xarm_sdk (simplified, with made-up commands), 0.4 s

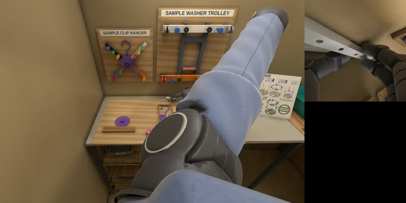R 238 -1039 856, 77 -14 -62, 36 90 25, 19, tips 0 -20 174, 15 21 176, -15 21 176. Base. Head -70 37. Camera 93 -107 1551, 27 -74 -62, -94 -34 0
arm.set_servo_cartesian([238.1, -1039.3, 856.1, 157.6, 48.1, 140.9])
arm.set_gripper_position(106)
arm.move_thumb(0.0, -20.4, 173.5)
arm.move_index(15.2, 21.1, 176.2)
arm.move_middle(-15.2, 21.1, 176.0)
base.move(0.0, 0.0, 0.0)
head.move(-69.9, 37.2)

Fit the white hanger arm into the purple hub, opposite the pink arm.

arm.set_servo_cartesian([237.4, -1039.9, 860.2, 157.6, 48.1, 140.8])
arm.set_gripper_position(88)
arm.move_thumb(0.0, -18.8, 174.7)
arm.move_index(15.2, 19.0, 176.7)
arm.move_middle(-15.2, 18.6, 176.7)
head.move(-69.8, 37.3)
